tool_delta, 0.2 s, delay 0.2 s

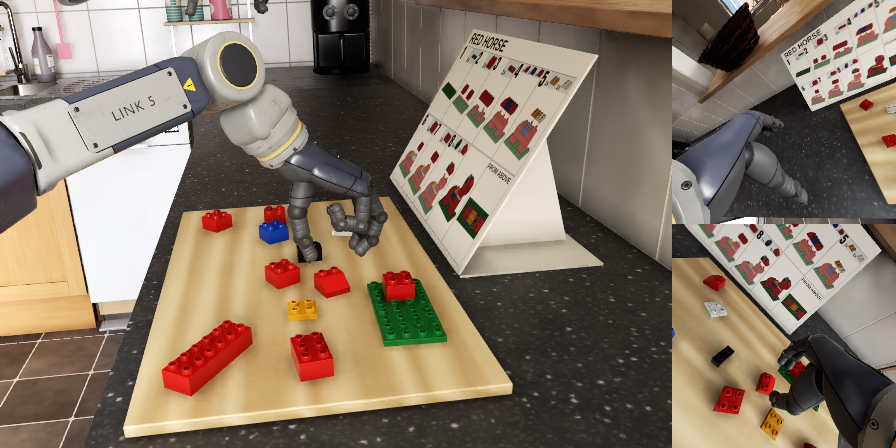R -11 285 658, 1 100 1, 94 -1 35, 42, tips 15 18 124, 24 75 125, 6 75 125, -10 40 65, -21 39 59. L -178 35 1067, 0 100 0, -92 0 -39, 96, tips 15 12 123, 21 -106 124, 4 -106 125, -13 -107 122, -28 -104 102. Base. Camera 1253, -1 36 93, 100 3 0

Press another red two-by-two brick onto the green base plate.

R546449500501499472501t500499500i500500500m500500500r500500500l500500501 L500500500 B500500500
